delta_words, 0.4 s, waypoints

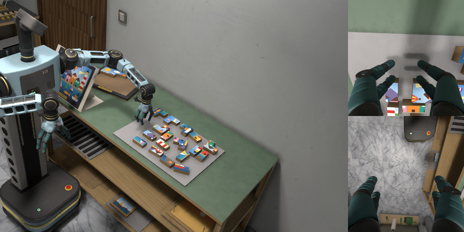R -383 1010 1069, 0 100 0, 57 0 82, 112, tips 19 -66 131, 19 66 131, -19 66 131, -19 -66 131. L -6 1236 1584, -1 100 0, 62 1 79, 44, tips 18 31 131, 19 -30 131, -19 -30 131, -19 30 131. Base. Camera 1301, 9 59 80, 99 -15 0

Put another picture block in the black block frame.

R left 1 near 1 tipaway 0 L right 46 down 10 near 94 cw 2 tipright 1 open 1t500500500i500500500m500500500r500499500 B500500500
